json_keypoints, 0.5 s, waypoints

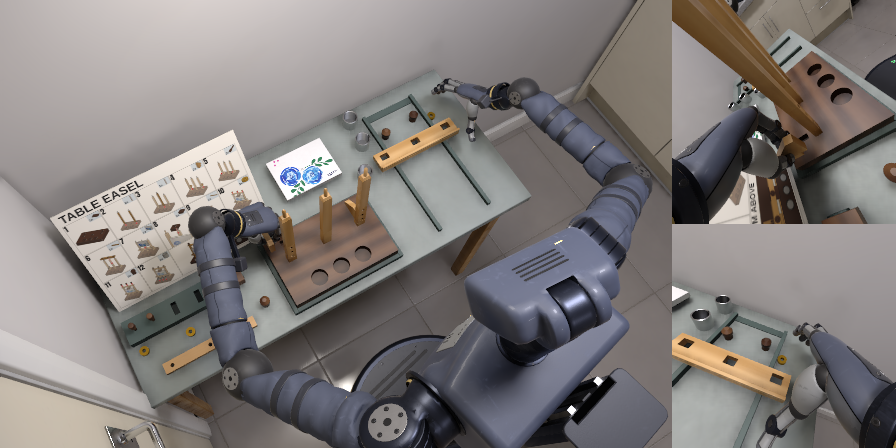R 530 -473 73, 8 40 -91, 98 -21 0, 96, tips 15 -36 107, 21 130 107, 4 130 109, -12 128 106, -31 122 87. L 579 102 97, -1 -3 -100, 21 98 -3, 7, tips 14 -36 124, 24 -57 126, 6 -58 125, -10 -42 56, -22 -42 51. Base. Camera 105 339 1405, 28 -27 -92, -67 -74 1
{"right": {"points": [520.6, -520.7, 183.2, 473.7, -461.0, 73.6, 587.1, -485.2, 73.2], "thumb": [15.1, -36.0, 106.6], "index": [21.2, 129.7, 107.2], "middle": [3.7, 129.5, 109.0], "ring": [-12.0, 128.1, 106.3], "little": [-31.1, 122.4, 86.8]}, "left": {"points": [579.5, 106.1, 217.3, 581.6, 115.0, 96.9, 576.0, 89.0, 97.8], "thumb": [14.4, -35.7, 124.2], "index": [23.5, -56.8, 125.6], "middle": [5.8, -57.9, 124.8], "ring": [-10.0, -42.4, 56.1], "little": [-21.6, -41.5, 50.6]}, "base": [0.0, 0.0, 0.000]}

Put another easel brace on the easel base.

{"right": {"points": [520.6, -520.8, 183.1, 473.6, -461.0, 73.6, 587.0, -485.3, 73.1], "thumb": [14.7, -35.8, 107.0], "index": [21.1, 129.9, 107.0], "middle": [3.6, 130.1, 108.5], "ring": [-12.0, 131.0, 104.5], "little": [-30.3, 124.7, 83.5]}, "left": {"points": [564.1, 72.2, 202.7, 563.1, 82.6, 82.7, 559.6, 62.9, 82.7], "thumb": [17.0, -56.0, 116.7], "index": [22.0, -44.9, 121.4], "middle": [5.8, -49.1, 120.1], "ring": [-10.1, -42.6, 55.9], "little": [-21.3, -41.5, 50.6]}}
